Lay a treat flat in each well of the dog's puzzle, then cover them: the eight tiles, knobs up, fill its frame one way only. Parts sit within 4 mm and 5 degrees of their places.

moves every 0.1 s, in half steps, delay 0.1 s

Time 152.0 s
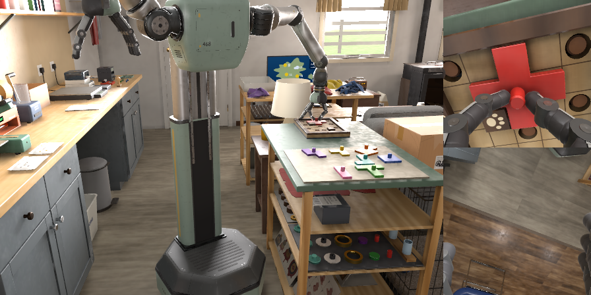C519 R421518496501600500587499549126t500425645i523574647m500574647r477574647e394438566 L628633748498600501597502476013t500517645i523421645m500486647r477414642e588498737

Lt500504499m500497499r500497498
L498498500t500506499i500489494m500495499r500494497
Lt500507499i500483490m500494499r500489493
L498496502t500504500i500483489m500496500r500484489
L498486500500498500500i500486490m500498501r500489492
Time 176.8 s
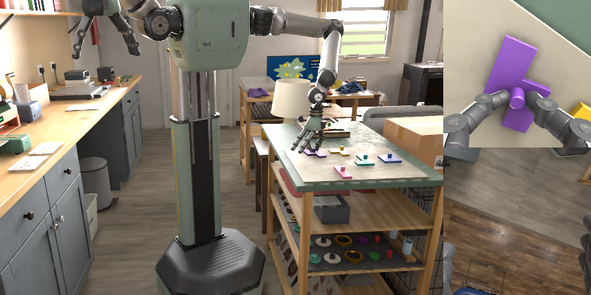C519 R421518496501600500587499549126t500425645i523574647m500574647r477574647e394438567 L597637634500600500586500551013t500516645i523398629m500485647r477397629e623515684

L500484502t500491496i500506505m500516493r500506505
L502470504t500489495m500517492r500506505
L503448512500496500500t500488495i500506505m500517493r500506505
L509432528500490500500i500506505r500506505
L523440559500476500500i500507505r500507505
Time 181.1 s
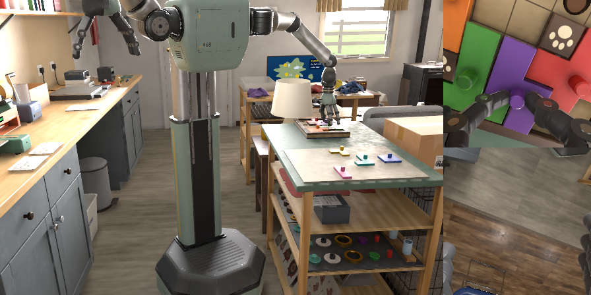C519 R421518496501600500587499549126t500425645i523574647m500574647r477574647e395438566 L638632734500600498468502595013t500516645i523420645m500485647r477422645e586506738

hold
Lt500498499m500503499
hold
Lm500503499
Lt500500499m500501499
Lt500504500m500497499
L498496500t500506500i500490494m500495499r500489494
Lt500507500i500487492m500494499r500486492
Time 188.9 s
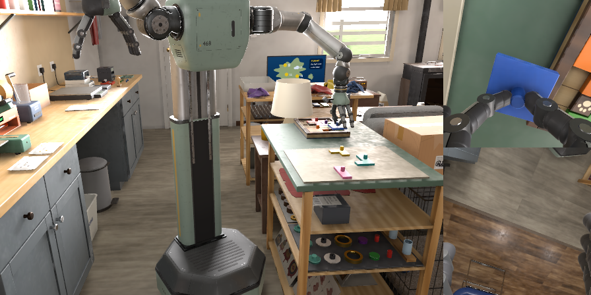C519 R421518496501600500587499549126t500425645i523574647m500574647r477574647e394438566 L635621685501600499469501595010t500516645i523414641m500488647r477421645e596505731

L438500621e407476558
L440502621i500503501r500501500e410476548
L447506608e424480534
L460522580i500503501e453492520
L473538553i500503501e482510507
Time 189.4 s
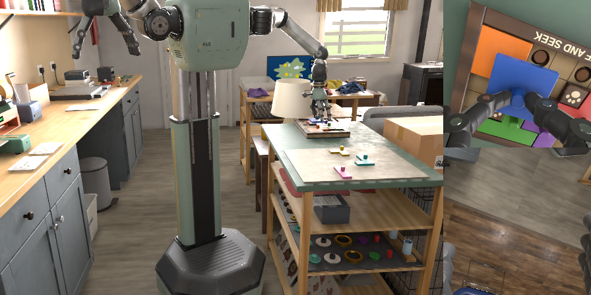C519 R421518496501600500587499549126t500425645i523574647m500574647r477574647e394438566 L620621715501600498469502595010t500516645i523419644m500488647r477422645e570500746

L487536527e496518502
L496524510
hold
L500502500
hold
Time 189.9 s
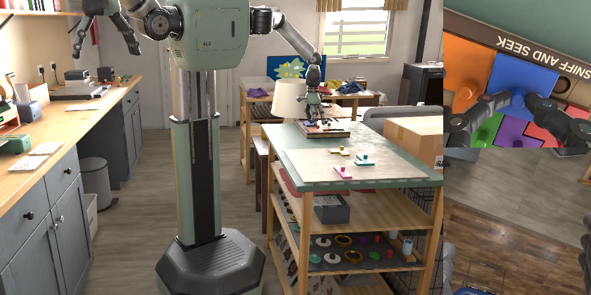C519 R421518496501600500587499549126t500425645i523574647m500574647r477574647e394438566 L615629725501600498469502595010t500516645i523422645m500488647r477423645e568502747

hold
L500498498500504500500
L502498498500508500500
L502500500
L500504500t500491497m500514494
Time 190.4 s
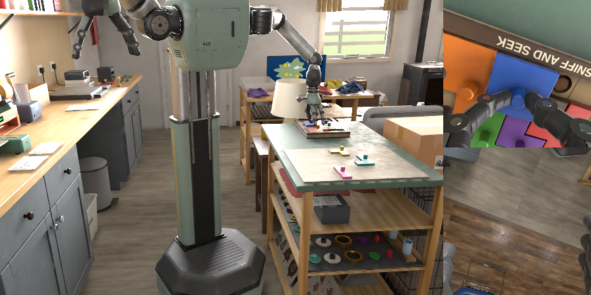C519 R421518496501600500587499549126t500425645i523574647m500574647r477574647e394438566 L616629724501600498472502596010t500516645i523422645m500488647r477423645e569502747

L500508500t500497499m500505498
L500510500t500501500m500499500
L500510500
L498510500
L498508500
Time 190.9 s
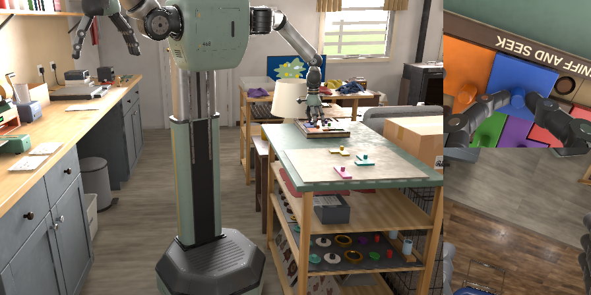C519 R421518496501600500587499549126t500425645i523574647m500574647r477574647e394438566 L616631724501600498473502596013t500517645i523422645m500486647r477423645e570504746

L498504500
hold
Lm500502500
Lt500499499m500502499
hold
Lm500502499
Lt500498500
Lm500503500
hold
Lm500503499
hold
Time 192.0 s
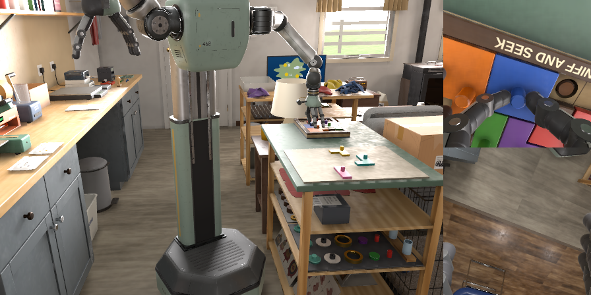C519 R421518496501600500587499549126t500425645i523574647m500574647r477574647e394438566 L616632724501600498472502596013t500517645i523422645m500486647r477423645e571504746

Lt500498499
hold
Lt500501499m500499499
Lt500505499i500493497m500494499r500493497
Lt500506499i500487493m500493499r500486492
Lt500506500i500486492m500494500r500484490
L500492500t500503501i500487491r500487491
L500482500t500500501i500489492r500489493
L500472490500504500500i500491494r500493495
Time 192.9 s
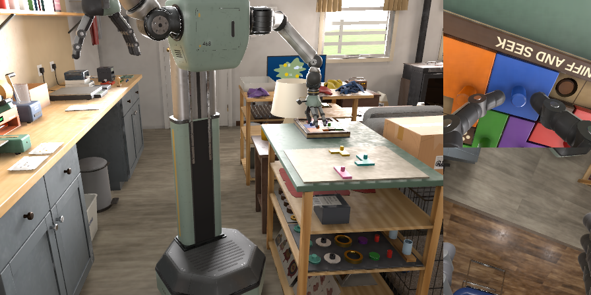C519 R421518496501600500587499549126t500425645i523574647m500574647r477574647e394438566 L616631724501600498473502596025t500523645i523407636m500480646r477407636e570504746

L501462474500512500500t500499500r500494496
L507464444500524500500i500495496r500497497
L512482412502538500500e545500480
L517496389502548500500r500496496e566514469
L520498377500552500500e580512456
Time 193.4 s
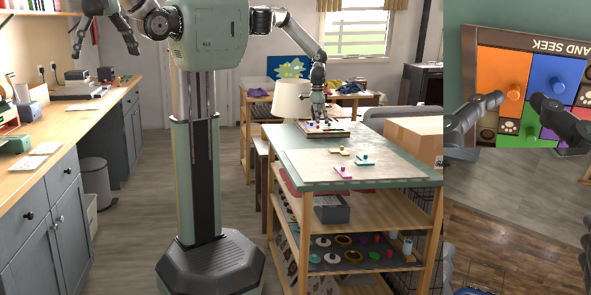C519 R421518496501600500587499549126t500425645i523574647m500574647r477574647e394438566 L618625709500600499495501600025t500522645i523398630m500479646r477401632e575500744

L520498369500556500500e591512444
L516500373502556500500e591516434
L518498373500556500500e588516426
L518500375500556500500e586516412
L518502375500554500500e583514402
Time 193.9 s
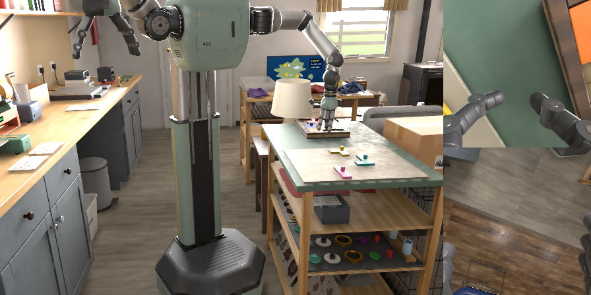C519 R422518496501600500587499549126t500425645i523574647m500574647r477574647e394438566 L624625673500600499547501588025t500522645i523397629m500479646r477401632e599504728

L518508371500556498500
L516514381500552498500
L513514401500544500500
L510510426500532500500
L504506460500518500500
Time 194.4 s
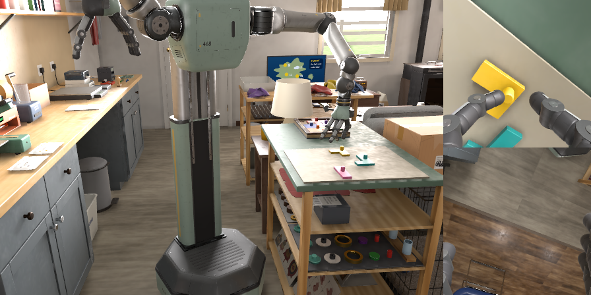C519 R422518496501600500587499549126t500425645i523574647m500574647r477574647e394438566 L629628641499600500582500557025t500522645i523397629m500479646r477401632e618508700

L501502484
L500500498498502498500
hold
hold
hold
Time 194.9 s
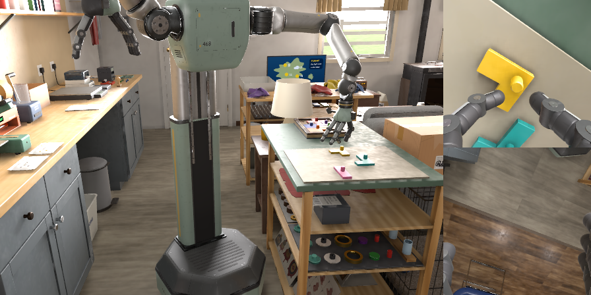C519 R421518496501600500587499549126t500425645i523574647m500574647r477574647e394438567 L629629638500600500586500552025t500522645i523397629m500479646r477401632e620509694

L498510500
L498522502
L498528502
L498528502
L498520502
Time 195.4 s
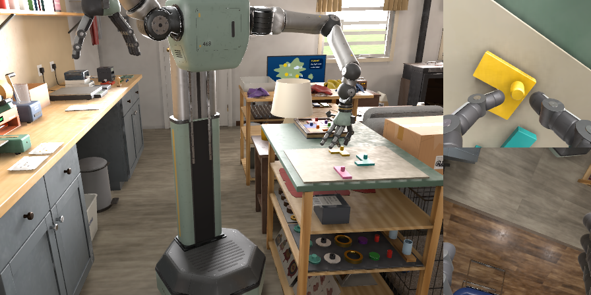C519 R421518496501600500587499549126t500425645i523574647m500574647r477574647e394438567 L629634638500600500585500552025t500522645i523397629m500479646r477401632e621510691

L498510502
L498504502
hold
L500498502
hold
hold
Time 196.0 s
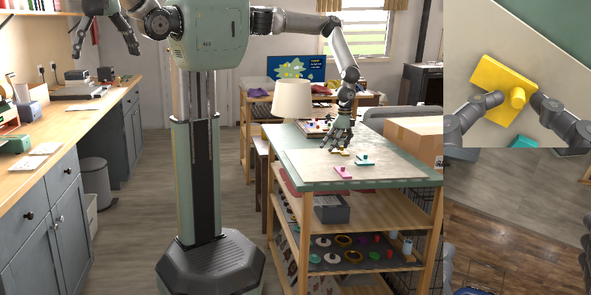C519 R421518496501600500587499549126t500425645i523574647m500574647r477574647e394438567 L629637638500600500585500552025t500522645i523397629m500479646r477401632e622511690

hold
L498500500t500497500m500502500r500496497
Lt500495500m500504500
L498500502
Lt500495500m500504500
Lt500495500m500504500
Lt500495500m500504500
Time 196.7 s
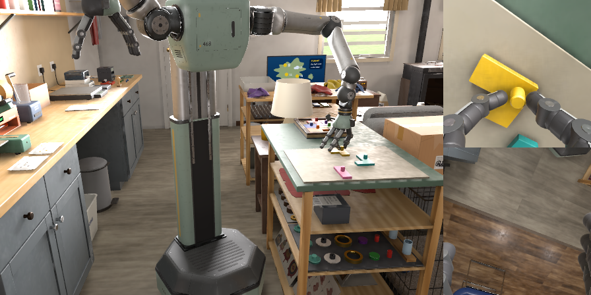C519 R421518496501600500587499549126t500425645i523574647m500574647r477574647e394438567 L629637638500600500585500552017t500518645i523397629m500483646r477398629e622511689

Lt500495500m500504500
L498494502t500497498i500501501m500505498r500501501
L498484502t500493497i500505505m500512495r500505504
L500470502t500490495i500506505m500518492r500506505
L501450512i500506505m500517493r500506505
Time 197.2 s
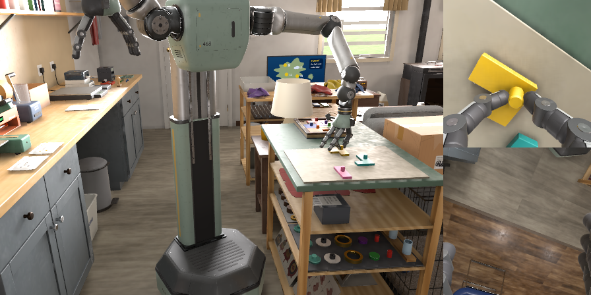C519 R421518496501600500587499549126t500425645i523574647m500574647r477574647e394438567 L629635638500600500585500552012t500515645i523398630m500485646r477398630e621511690

L503434528t500489496i500506505m500517493r500506505
L507438562i500506505r500506505
L511454595500500502500i500507505r500507505
L514478615r500507504
L518492629500500502500e438494589
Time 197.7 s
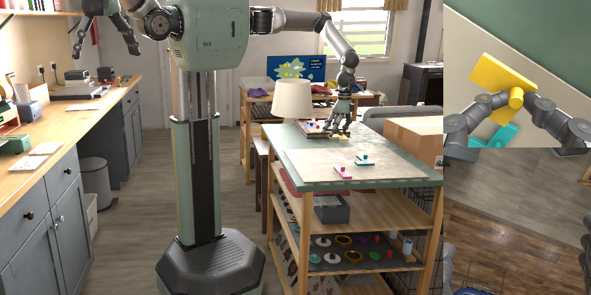C519 R421518496501600500587499549126t500425645i523574647m500574647r477574647e394438567 L631621651500600500585500552010t500514645i523407637m500486646r477407637e614506708

L520500633498502502500i500504503r500505503
L518500629i500505503r500507504
L517500635
L518498633500500502500i500501500e452486544
L518498633i500501500r500503501e456488538
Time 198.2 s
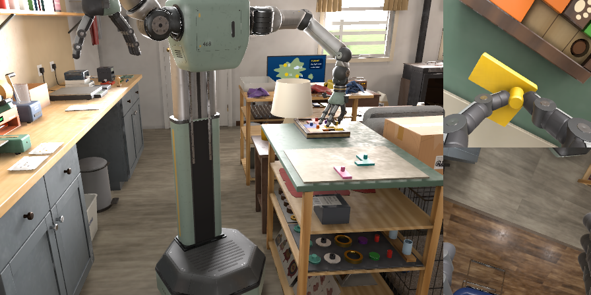C519 R421518496501600500587499549126t500425645i523574647m500574647r477574647e394438566 L636621686499600498586502551010t500514645i523415642m500486646r477417643e597502730

L517500635i500502501e462488530
L518500633500500500500i500504502r500502501e473488521
L518498633i500504502r500502501e481492513
L516498629498502502500
L518500629
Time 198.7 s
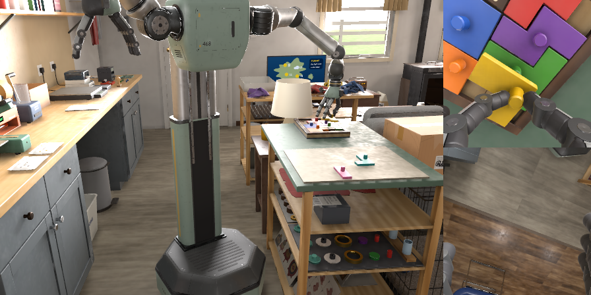C519 R421518496501600500587499549126t500425645i523574647m500574647r477574647e394438566 L641621723497600498586504551010t500514645i523418644m500486646r477421645e588499737

L518502623i500503501
L514506615500500500500
L510522585
L507536552
L505534524
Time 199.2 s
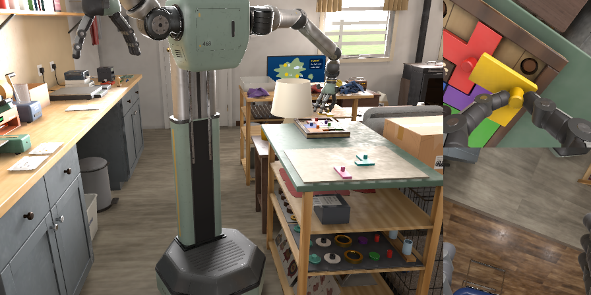C519 R421518496501600500587499549126t500425645i523574647m500574647r477574647e394438566 L645623754496600496586506550010t500514645i523422645m500486646r477422645e593503733

L502520508
L498508502
hold
L496498500
hold
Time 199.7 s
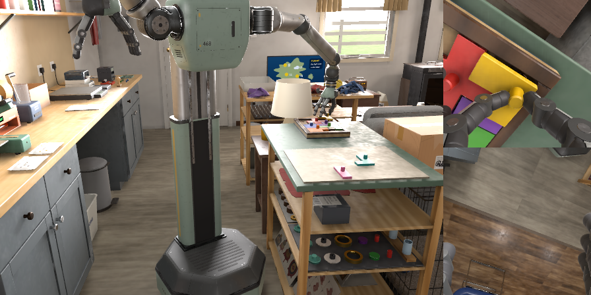C519 R422518496501600500587499549126t500425645i523574647m500574647r477574647e394438566 L646629758496600496586505550010t500514645i523422645m500486646r477422645e596508731

hold
hold
L500500500498498498500
L500502500498496496500
L500502502e490516508
L500504502t500492497m500513495e492526506
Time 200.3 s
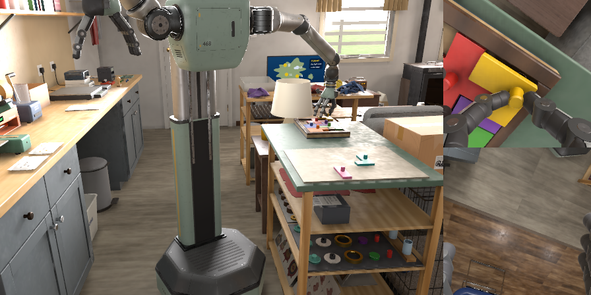C519 R422518496501600500587499549126t500425645i523574647m500574647r477574647e394438566 L646629757497600496586505551010t500514645i523422645m500486646r477422645e595509731

L500506502t500497499m500504499e492528502
L498508502500498500500t500499500m500501500e492532502
L496510500t500499500m500501500e492532500
L498508498e496528498
L498506500e498520498
